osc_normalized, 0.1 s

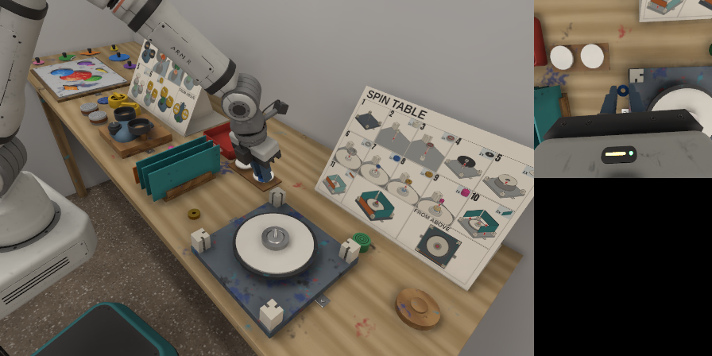R 470 -353 957, 29 -4 -96, -17 -99 -1, 21. Base. Camera -61 -725 1443, 66 44 -61, 58 -81 4

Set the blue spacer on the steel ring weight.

[-0.100, -0.105, 0.015, 0.004, -0.004, -0.016, 1.00, 0.000, 0.000, 0.000]
